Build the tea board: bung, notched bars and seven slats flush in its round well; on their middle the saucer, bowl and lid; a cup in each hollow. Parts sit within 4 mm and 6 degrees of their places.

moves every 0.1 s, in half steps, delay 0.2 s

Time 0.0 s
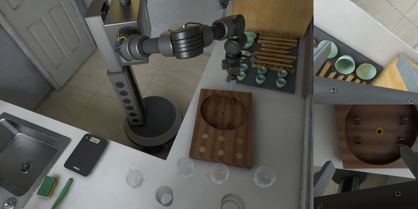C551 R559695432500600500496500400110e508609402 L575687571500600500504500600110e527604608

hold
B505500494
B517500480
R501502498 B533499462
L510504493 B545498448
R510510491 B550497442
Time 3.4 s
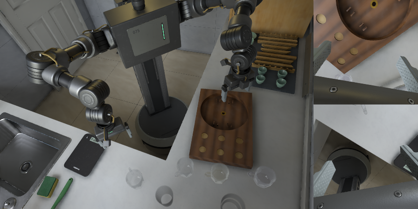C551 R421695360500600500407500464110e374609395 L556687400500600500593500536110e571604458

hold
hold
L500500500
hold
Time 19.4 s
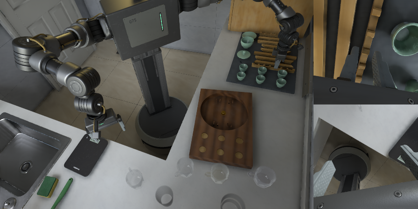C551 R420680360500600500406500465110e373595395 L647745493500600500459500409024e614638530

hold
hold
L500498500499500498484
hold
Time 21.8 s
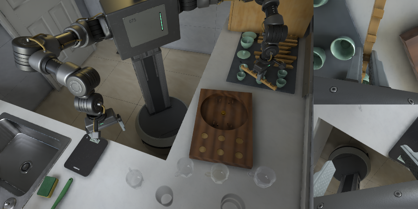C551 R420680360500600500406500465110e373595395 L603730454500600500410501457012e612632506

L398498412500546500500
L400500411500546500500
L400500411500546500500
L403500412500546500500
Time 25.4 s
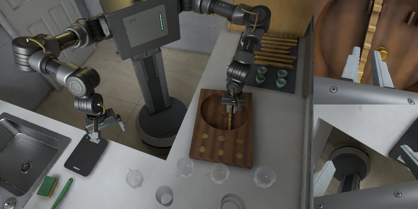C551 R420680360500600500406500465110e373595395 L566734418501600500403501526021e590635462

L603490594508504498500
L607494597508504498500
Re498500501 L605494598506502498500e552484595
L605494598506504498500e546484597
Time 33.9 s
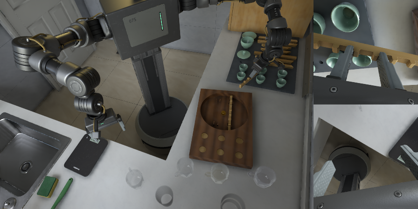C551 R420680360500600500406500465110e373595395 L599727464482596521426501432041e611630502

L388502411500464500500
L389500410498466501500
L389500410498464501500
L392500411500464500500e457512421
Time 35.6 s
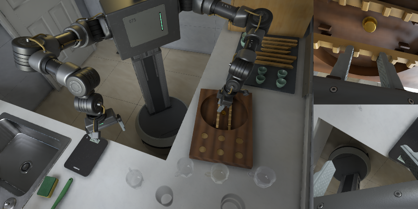C551 R420680360500600500406500465110e373595395 L547736422474596507474500403041e592643465

L492524502
L492524502
L496524501
L500522500
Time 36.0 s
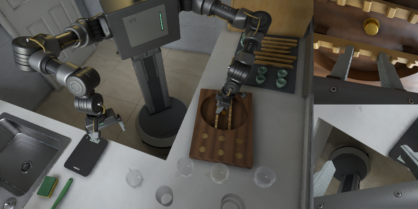C551 R420680360500600500406500465110e373595395 L546741422474596507474500403041e591647465

L500520500
L500512500
hold
hold
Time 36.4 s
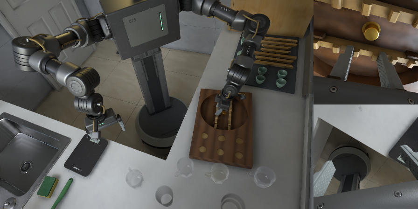C551 R420680360500600500406500465110e373594395 L546744422474596507474500403041e590649465

hold
L500500500
hold
hold
hold
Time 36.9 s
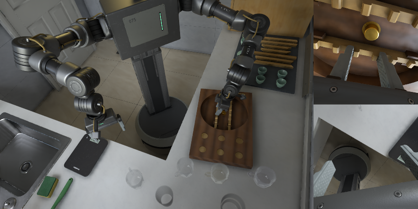C551 R420680360500600500406500465110e373595395 L546744422474596507475500403041e590649465

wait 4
L500500500500500500510
L500500500500500500509
hold
hold
L500496500
L504486499
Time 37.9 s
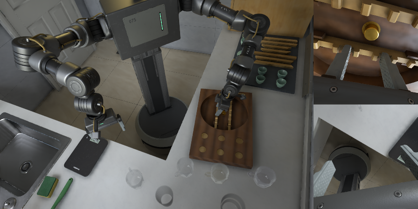C551 R420680360500600500406500465110e373595395 L546744422474596507474500403050e590649465

L508476500
L510464499
L514458506500496500500
L529456520500482500500
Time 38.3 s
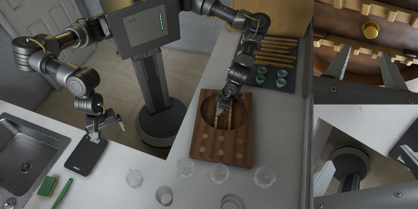C551 R420680360500600500406500465110e373595395 L547741422474596507474500403050e591646465

L547464544499466498481
L571476569501450496500
L589486586500438494500
L598492596500432494500
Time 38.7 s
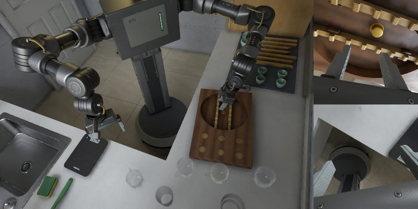C551 R420680360500600500406500465110e373595395 L556732429475597501495500400044e601643478

L598494596500430494500e553488641
L598496598503430495500e539484638
L598494598503430495500e528480634
L596496598505432494500
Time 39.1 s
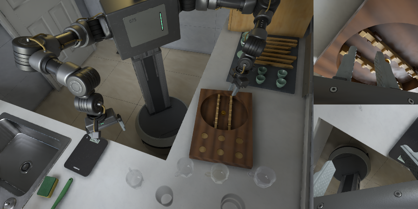C551 R420680360500600500406500465110e373595395 L573731447480598491538499407031e612640507

L598496598505430494500
L601496601505430496500
L601494601505428496500
L599496602505430496500
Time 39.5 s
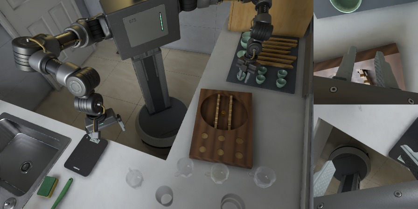C551 R420680360500600500406500465110e373595395 L596730469490599486581500441031e614637533

L599496602508430498500
L599496600508430498500
L599494602508428500500
L598496602506430500500
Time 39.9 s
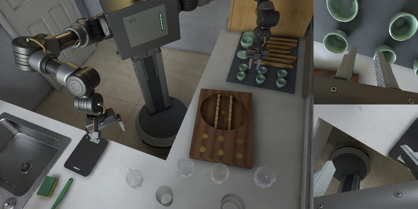C551 R420680360500600500406500465110e373595395 L613729487497599487598500481031e610634553

L599494602506430500500
L598496602506430500500
Re498500501 L598494602507428502500e489500524
L595496601507430502500
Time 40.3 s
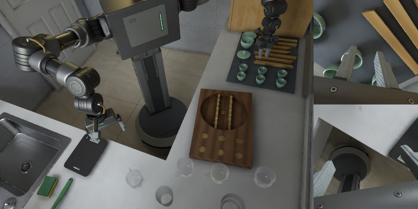C551 R420680360500600500406500465110e373595395 L635728511502600493593500536031e606631563

L594496599505432503500
L586496593505436503500
L576496579505444503500
L563496565505454503500
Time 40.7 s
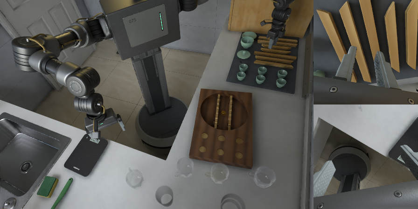C551 R420680360500600500406500465110e373595395 L652727529502600497570501572031e606631563

L548496550502464501500
L533498534502476501500
L521500521502486499500
L509500508500494500500
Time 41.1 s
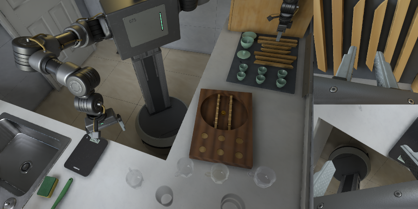C551 R420680360500600500406500465110e373595395 L664726542501600499544500590031e609633557

hold
hold
L500502500
L500512500
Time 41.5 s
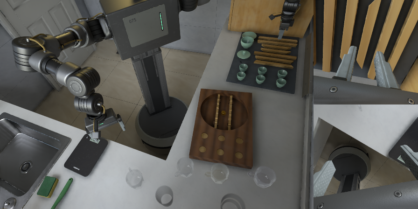C551 R420680360500600500406500465110e373595395 L666726544500600500540500591031e609634555

L500528500
L500552500
L498570501
L498570501
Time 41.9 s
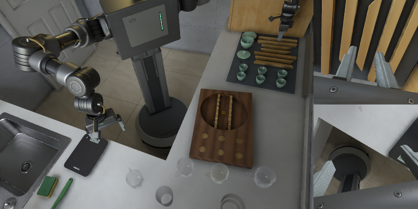C551 R420680360500600500406500465110e373595395 L666732544500600500540500591031e610635553

L498560501
L500544500
L501528502
L500514500
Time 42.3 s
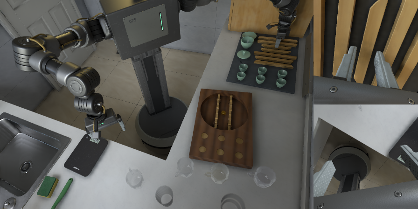C551 R420680360500600500406500465110e373595395 L665745544500600500541500591031e611640548

hold
hold
L500498500500500500485
hold
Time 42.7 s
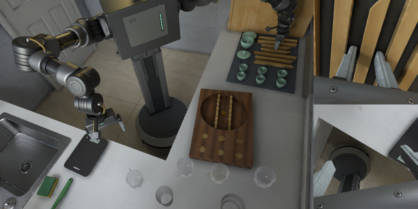C551 R420680360500600500406500465110e373595395 L665747544500600500541500591031e611641548

hold
hold
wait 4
L500486500
L498470501
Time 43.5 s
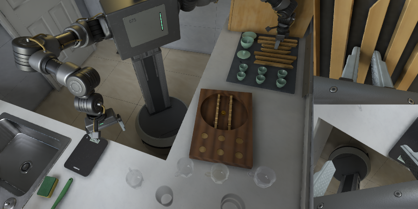C551 R420680360500600500406500465110e373595395 L665746544500600500541500591020e611641547

L498452499500502500500
L491444492500508500500
L471450473500522500500
L451464454501538502500
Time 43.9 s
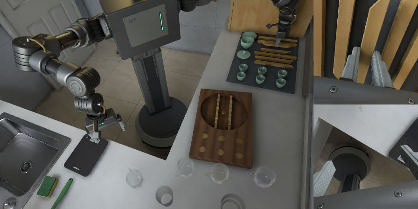C551 R420680360500600500406500465110e373595395 L664737543501600500544500590020e610637552

L430478435501554502500
L418488422500566500500
L413494418500570500500e494496521
L410496416500572500500e496500507
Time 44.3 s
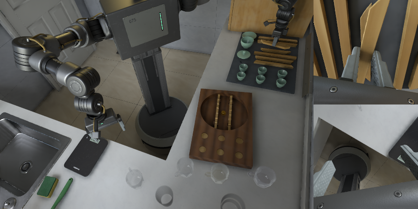C551 R420680360500600500406500465110e373595395 L653733532501600500571499571020e608632560

L412496416501570502500e502502493
L412496416499570502500e505502482
L413498418499570502500e509506474
L413498418500570500500
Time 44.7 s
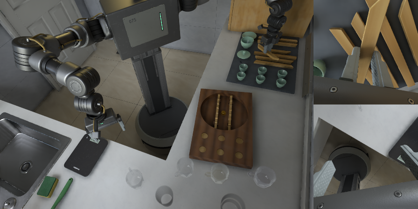C551 R420680360500600500406500465110e373595395 L635732514501600500596499528020e608632560

L413496418500570500500
L411496418501570502500
L411498418501570502500
L411498418501570502500
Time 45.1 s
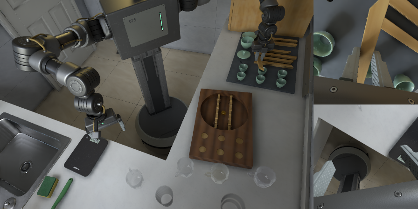C551 R420680360500600500406500465110e373595395 L617731498501600500598499479020e611634551

L413498418500570500500e515512410
L412496416500570500500
L412494416500570500500
L413496418500570500500
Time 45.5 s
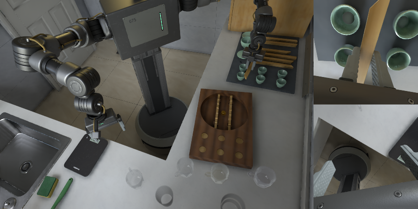C551 R420680360500600500406500465110e373594395 L600731481501600500576499435020e614637534

L413496418500570500500
L413498418501570502500e486500377
L411498418501570502500e479486373
L413496418500570500500e466480366
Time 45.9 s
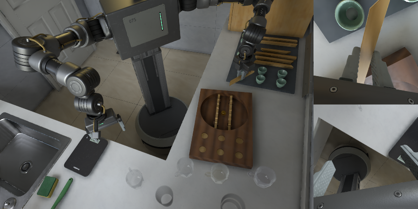C551 R420680360500600500406500465110e373595395 L582731464500600500536500407020e613639511

L418498422500564500500e462486382
L427504430500560500500e458494396
L440518445498548501500
L457530461498534501500
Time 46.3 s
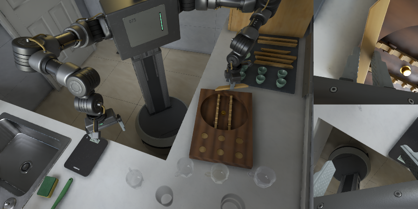C551 R420680360500600500406500465110e373595395 L566730448500600500491500400020e605636486

L480538481500518500500
L494538493
L500536500
L500528500
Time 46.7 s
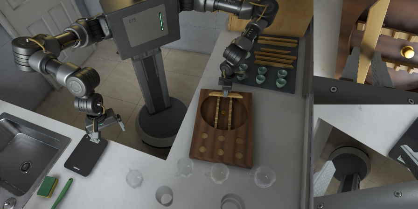C551 R420680360500600500406500465110e373595395 L560738443500600500474501403020e601641478

L498522501
L500516500
L500510500
hold
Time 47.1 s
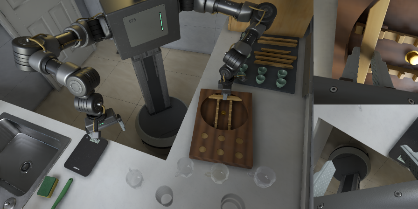C551 R420680360500600500406500465110e373595395 L560742443500600500475500403020e600645478

hold
hold
L500500500
hold
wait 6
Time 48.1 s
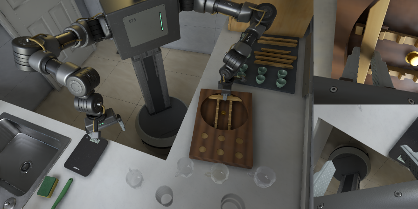C551 R420680360500600500406500465110e373595395 L560742443500600500475500403020e600645478

L500500500500500500510
hold
L500498500
L500488500
L500474500
L500456500500500500492
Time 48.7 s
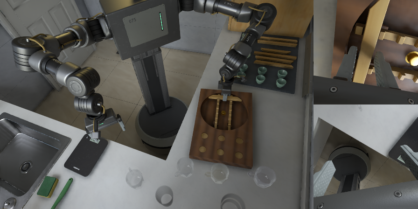C551 R420680360500600500406500465110e373595395 L560741443500600500475500403030e600644478

L506446505
L522448516500502500500
L545458532500502500509
L574472551500504500500
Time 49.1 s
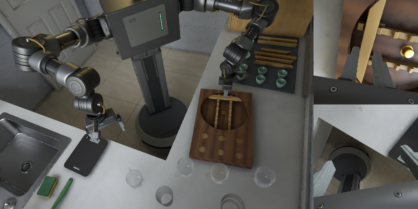C551 R420680360500600500406500465110e373595395 L562732444500600500474500403022e603638480

L595482565500504500500
L608490574500506500500e544482625
L610494575500506500500e532484622
L608498574500506500500
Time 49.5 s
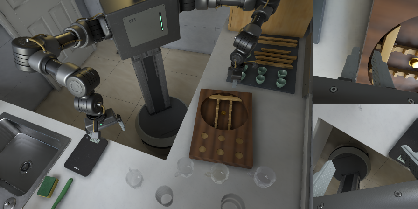C551 R420680360500600500406500465110e373595395 L582728458500600500471500404022e611634501

L606498575500506500500
L607500577502506499500
L610498575502506499500
L610498574500506500500
